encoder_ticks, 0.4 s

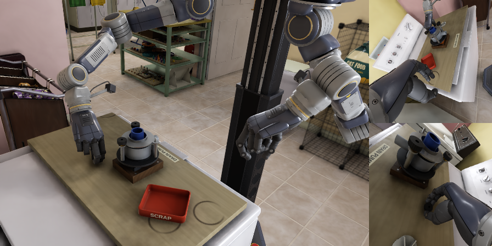R joints 30 70 -97 53 113 -53 -68, 577 -106 36, 0 0 -100, 22 98 0, 18, tips 14 29 124, 23 62 126, 7 62 125, -10 43 56, -22 42 51. L joints 91 42 -67 116 74 -95 -36, 368 288 172, 0 0 -100, -68 73 0, 27, tips 15 -26 124, 24 -68 125, 6 -68 125, -10 -40 66, -21 -39 59. Torso joints 723. Base. Camera 913 550 567, -64 -59 -49, -71 70 7
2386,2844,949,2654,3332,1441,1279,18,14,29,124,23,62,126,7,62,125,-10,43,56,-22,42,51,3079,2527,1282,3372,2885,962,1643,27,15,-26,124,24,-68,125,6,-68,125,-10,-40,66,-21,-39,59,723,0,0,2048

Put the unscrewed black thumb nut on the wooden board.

2391,2853,952,2664,3330,1435,1289,26,14,25,125,24,67,126,6,67,126,-10,42,56,-21,41,51,2935,2579,1275,3337,2939,983,1607,28,15,-26,124,24,-69,125,7,-69,125,-10,-40,66,-21,-40,59,724,0,0,2048
